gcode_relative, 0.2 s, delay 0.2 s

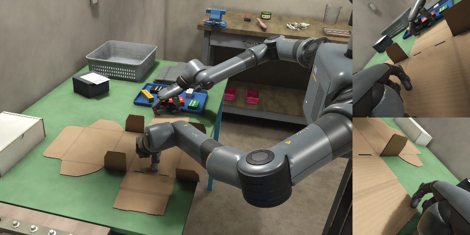R 621 -271 861, 7 2 -100, 93 37 7, 29, tips 17 15 108, 27 78 109, 6 44 75, -13 40 67. L 599 74 871, 7 -12 -99, -51 85 -14, 29, tips 17 -15 108, 27 -78 109, 6 -43 75, -13 -40 67. Base. Camera 380 963 1548, 14 -86 -49, -98 -18 5

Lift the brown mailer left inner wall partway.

T1 G91 G1 X-1.7 Y9.6 Z-0.1 A-0.1 B-0.1 C8.1 S29.6
T2 G91 G1 X-0.3 Y0.0 Z0.8
